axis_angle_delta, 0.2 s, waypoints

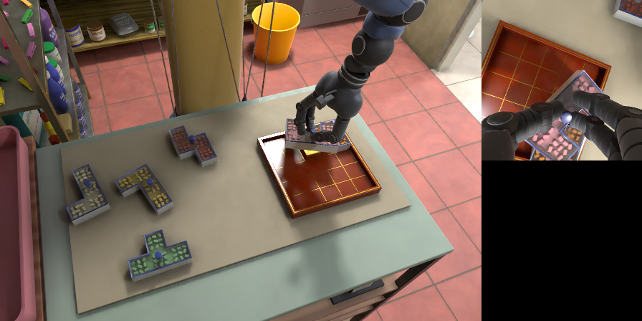R 679 42 117, -5 -24 -97, -95 -28 12, 7, tips 0 -8 173, 15 23 178, -15 20 177. Base. Camera 1166 -351 828, -53 23 -81, 34 94 4

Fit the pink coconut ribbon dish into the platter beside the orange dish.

position: 3.3 1.3 -0.6; rotation: 0.00 0.00 1.00 23.1; gripper: 0.0; thumb: 0.0 1.3 -0.8; index: 0.0 0.1 0.0; middle: 0.0 -1.6 -0.6
base: 0.0 0.1 0.0
